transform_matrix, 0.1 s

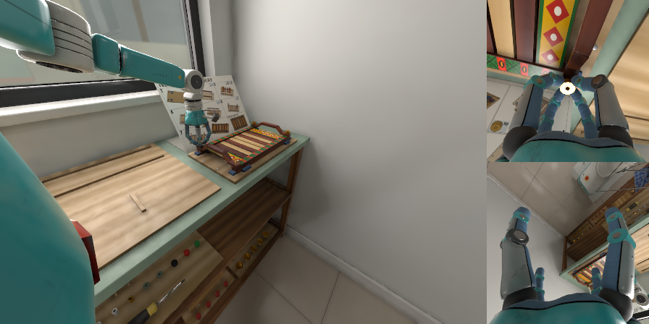R 445 -61 394, 0 0 -100, 0 100 0, 126, tips 0 -73 123, 72 0 123, 0 72 123, -72 0 123. L 462 577 62, -1 0 -100, -49 -87 0, 17, tips 0 16 122, 17 0 122, 0 -14 123, -14 0 123. Base. Head 42 32. Camera 143 60 331, 63 57 -53, 67 -74 0
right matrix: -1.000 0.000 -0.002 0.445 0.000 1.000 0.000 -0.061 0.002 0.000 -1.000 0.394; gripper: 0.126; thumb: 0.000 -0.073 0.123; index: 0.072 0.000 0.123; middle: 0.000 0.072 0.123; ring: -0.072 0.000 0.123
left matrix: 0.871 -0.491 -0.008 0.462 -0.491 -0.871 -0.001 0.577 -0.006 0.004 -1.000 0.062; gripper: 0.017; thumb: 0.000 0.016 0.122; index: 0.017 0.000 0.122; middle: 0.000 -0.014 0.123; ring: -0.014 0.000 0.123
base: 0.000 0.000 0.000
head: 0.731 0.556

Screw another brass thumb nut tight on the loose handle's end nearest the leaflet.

right matrix: -1.000 0.000 -0.001 0.444 0.000 1.000 0.000 -0.061 0.001 0.000 -1.000 0.394
left matrix: 0.524 -0.851 -0.016 0.461 -0.852 -0.524 -0.001 0.578 -0.007 0.014 -1.000 0.062; gripper: 0.002; thumb: 0.001 0.000 0.114; index: -0.005 0.006 0.109; middle: 0.003 0.003 0.113; ring: 0.005 0.006 0.112
